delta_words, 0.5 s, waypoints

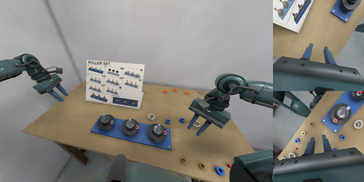R 240 356 199, -24 95 -20, -65 -1 76, 25. L -416 345 388, 28 96 2, 7 0 -100, 38. Base. Camera 491, 0 61 79, 100 0 0

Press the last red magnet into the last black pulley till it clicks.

R right 138 down 52 near 71 tipaway 1 ccw 33 tipright 1 L right 0 tipaway 0 B500500500
